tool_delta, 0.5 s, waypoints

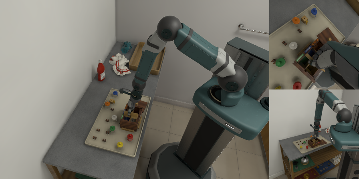R 30 946 741, -18 80 -57, 11 59 80, 0, tips 20 46 123, 18 58 110, 7 43 74. Base. Camera 1047, 4 70 71, 100 -6 0

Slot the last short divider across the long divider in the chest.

R500504510501494504500t512519490i501493498m500500500 B500500501
